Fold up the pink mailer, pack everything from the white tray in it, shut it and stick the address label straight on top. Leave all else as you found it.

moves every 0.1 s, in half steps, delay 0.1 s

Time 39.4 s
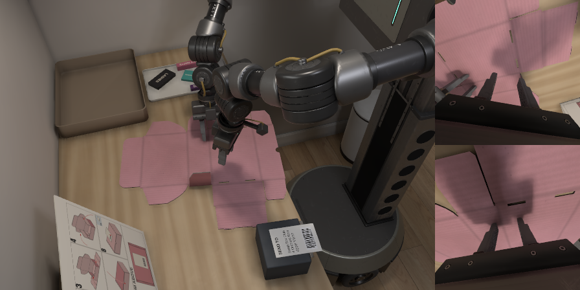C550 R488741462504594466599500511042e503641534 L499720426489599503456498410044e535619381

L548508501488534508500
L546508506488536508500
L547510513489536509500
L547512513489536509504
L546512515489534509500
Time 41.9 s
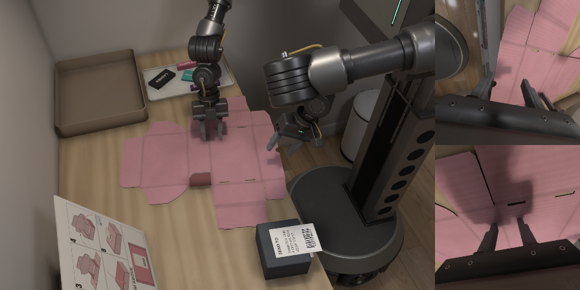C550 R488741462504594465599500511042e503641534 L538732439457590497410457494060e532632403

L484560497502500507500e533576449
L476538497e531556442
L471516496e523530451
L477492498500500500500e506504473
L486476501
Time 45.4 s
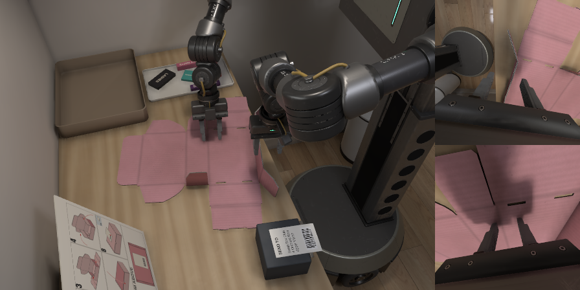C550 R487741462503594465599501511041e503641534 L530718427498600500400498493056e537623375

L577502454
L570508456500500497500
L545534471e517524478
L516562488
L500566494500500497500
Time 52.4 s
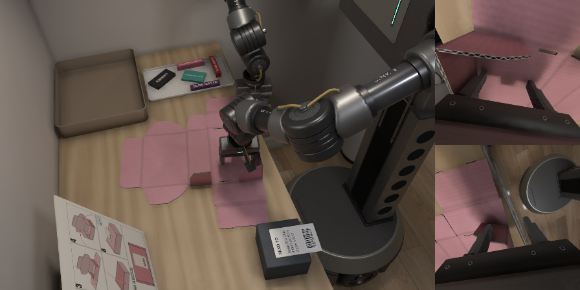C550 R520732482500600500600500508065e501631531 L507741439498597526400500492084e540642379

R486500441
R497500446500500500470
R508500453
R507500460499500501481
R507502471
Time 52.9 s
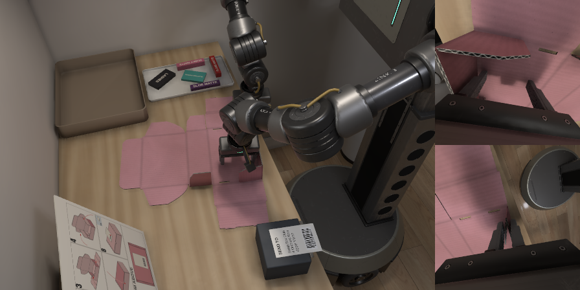C550 R520732469501600501600499508009e503631519 L507741439498597526400500492084e540642379

R506502476
R506502478
R503502481497500500514
R499502486
R495500490 L500516508503498500500
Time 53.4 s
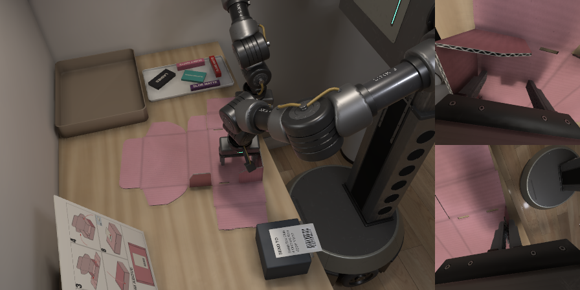C550 R521732468500600500600500507010e503632517 L508741438498597525400500493084e540642379

R494492503 L502516507
R496480504
R497460503
R496444504500502500505e492454503
R488442516500508500500
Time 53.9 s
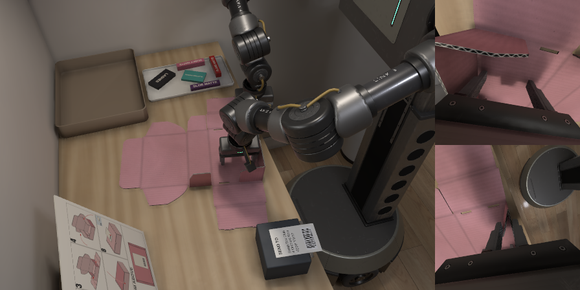C550 R520727467500600499600500508027e503629517 L508741439498597525400500492084e540642379

R477452528500518500507
R468472541500528497500
R457488550500534497508
R456498549499538499500
R459500539500538500507
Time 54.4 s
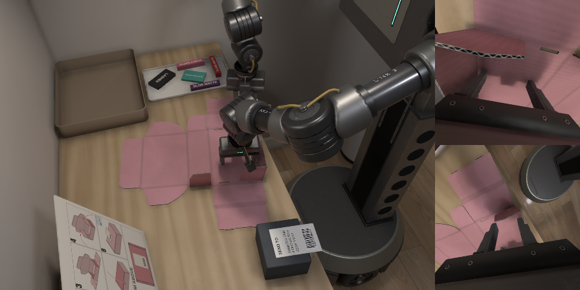C550 R513718476500600499599500486042e500621527 L508741439498597525400500492085e540642379

R460500523500538500500
R461502510500538500508
R461504505499538499500e499496510
R462504503499538499507e499496507
R459502503499538499500e500504508
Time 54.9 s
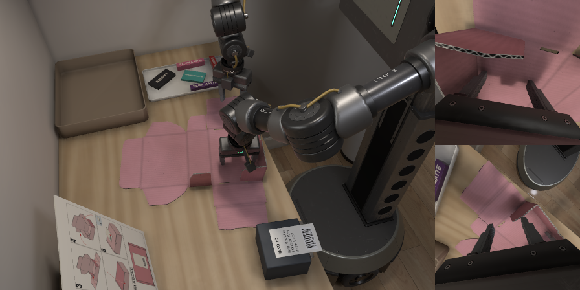C550 R504718480500600499589499454063e499621535 L508741439498597525400500492085e540642379

R462502503499538499508e500506506
R461504505500538500500e500506503
R462504503500538500508
R460502502499536499500
R459502503499538499507
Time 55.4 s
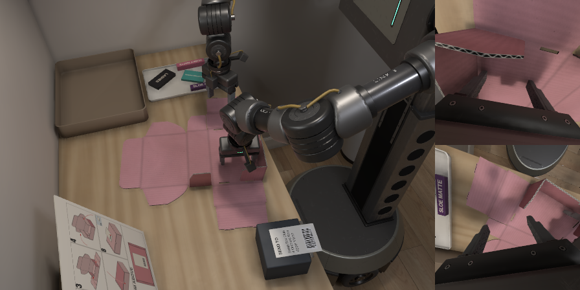C550 R494718481500600498568498427080e499622536 L508741439498597525400500492085e540642379

R461504505500538500500
R462506503500538500508
R464516497499536499500
R464526492499538499507
R464532489500538500500
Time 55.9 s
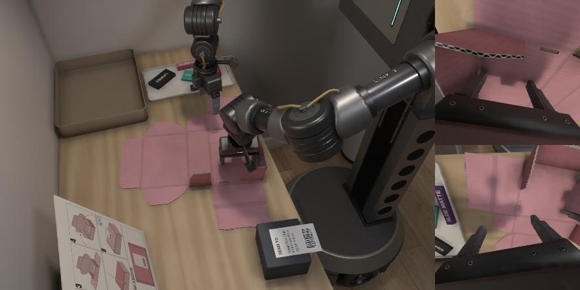C550 R485720481501600497541497409101e499625536 L508741439498597525400500492085e540642379

R466532490500536500508
R467528492499534501500
R473526491499530501500
R478518494500522500500
R487512496500512500500
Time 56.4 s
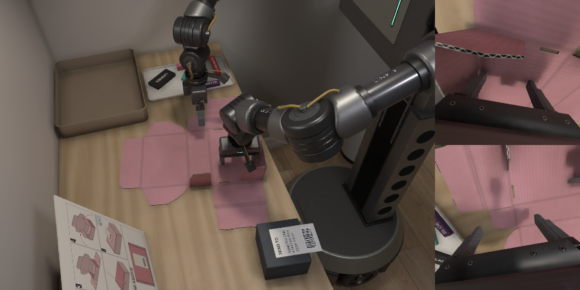C550 R477727478500600497512497401110e501632531 L508741439498597525400500492085e540642379

hold
hold
hold
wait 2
R496502502
hold
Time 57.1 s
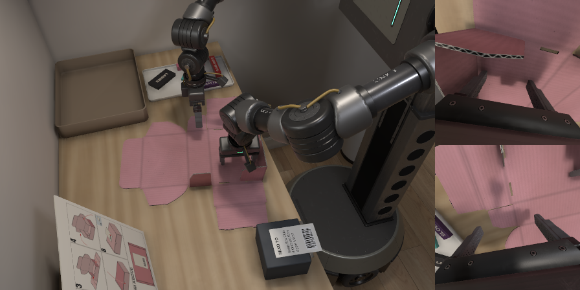C550 R477728478499600497508497400110e501633529 L508741439498597525400500492085e540642379

R496502502
hold
R497502500
hold
R497510500499502499500
R500546497e506524481
R500580494500502497500
R501576496
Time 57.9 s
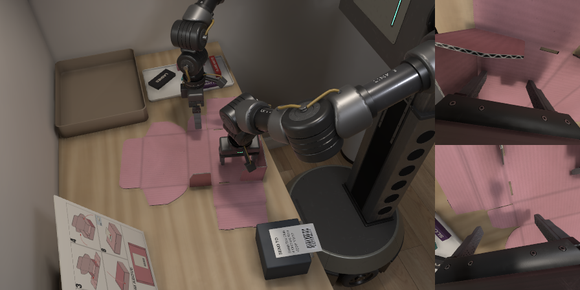C550 R476731478500600496507496400110e502635528 L508741439498597525400500492085e540642379

R500550497
R498522493
R499508489
R499504486
R499500489
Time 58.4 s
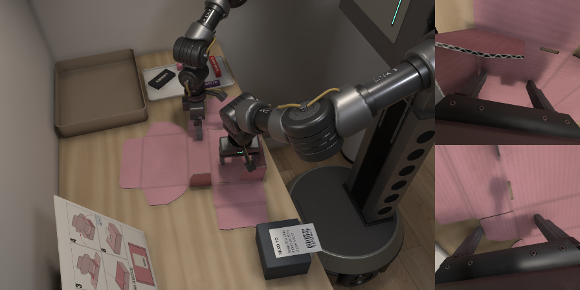C550 R476742477500600497507497400110e505642522 L508741439498597525400500492085e540642379

R500494492
R500488492
R499480489
R499476486
R499474483
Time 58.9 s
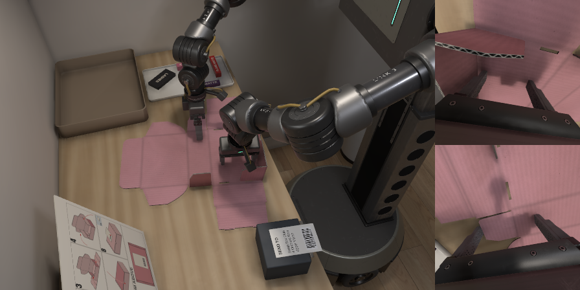C550 R476740476500600498507497400110e504640522 L508741439498597525400500492085e540642379

R499474480
R499472475
R501472469496500499495
R503472464
R502474459494500500495
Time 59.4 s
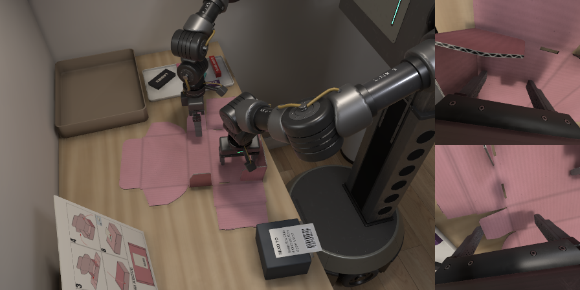C550 R476732474500600498507498400108e503636521 L508741439498597525400500491085e540642379

R502480453490500499495
R501488455487500499495e500492494
R501500457486500498495e503498494
R502514459486500498495
R500530465487500499495
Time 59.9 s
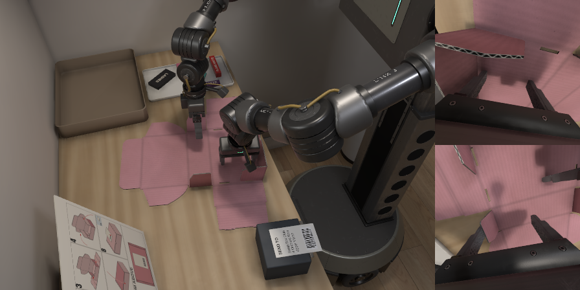C550 R477728463501600491507491401096e503634517 L508741439498597525400500491085e540642379

R500542470487500499495
R501552482487500499495
R500554492487500499495
R497538497492500500495
R496512502497500500495
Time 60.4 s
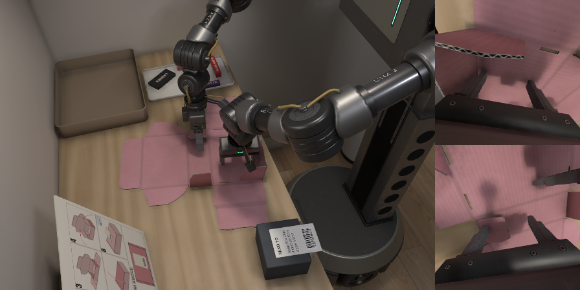C550 R478738456502598481507481402084e506642516 L508741439498597525400500491085e540642379

R492484512507500501495
R488460522517500502495
R485454540523500502495
R486470557524500500495
R474492568518500501495
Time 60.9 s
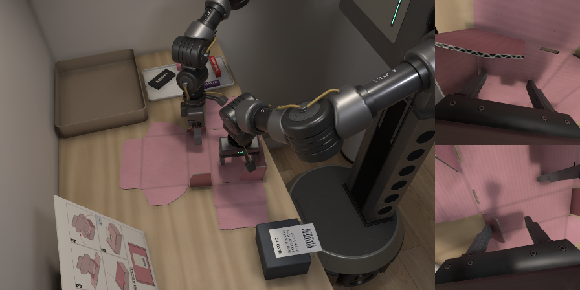C550 R477733461501599489507489401071e505638515 L508741439498597525400500491085e540642379

R469508564513500501495
R476510541507500501495e496496502
R491506516503500500495
R497500500500500500495
R497502500500500500495
